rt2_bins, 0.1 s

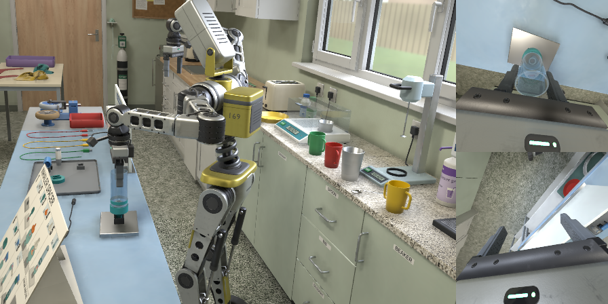R 364 -239 1251, 0 0 -100, 0 100 0, 110. L 157 506 1022, 0 2 -100, 63 -78 -1, 53. Base. Camera -654 1704 1595, 33 -89 -31, -93 -37 6

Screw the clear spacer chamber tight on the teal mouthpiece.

0 128 128 128 128 128 128 0 128 128 128 129 128 114 143 128 128 128
